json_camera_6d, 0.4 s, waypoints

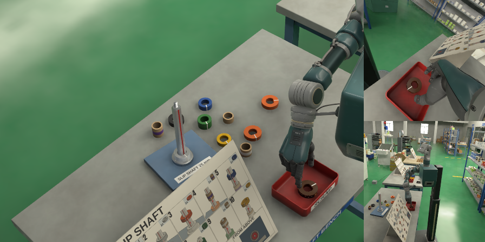R 334 143 1646, 25 73 64, -50 66 -57, 45, tips 15 5 124, 15 87 125, 7 43 74, -10 39 65, -22 40 59. Base. Camera 1396, -8 -68 -73
{"arm": {"position": [0.334, 0.143, 1.646], "rotation": [0.832, 0.178, -0.526, -0.498, 0.658, -0.566], "gripper": 0.045, "thumb": [0.015, 0.005, 0.124], "index": [0.015, 0.087, 0.125], "middle": [0.007, 0.043, 0.074], "ring": [-0.010, 0.039, 0.065], "little": [-0.022, 0.040, 0.059]}, "base": [0.000, 0.000, 0.000]}

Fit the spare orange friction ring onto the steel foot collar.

{"arm": {"position": [0.228, 0.074, 1.710], "rotation": [0.578, 0.291, -0.762, -0.769, 0.506, -0.390], "gripper": 0.044, "thumb": [0.015, 0.005, 0.124], "index": [0.015, 0.087, 0.125], "middle": [0.007, 0.043, 0.074], "ring": [-0.010, 0.040, 0.066], "little": [-0.021, 0.039, 0.060]}, "base": [0.000, 0.000, 0.000]}
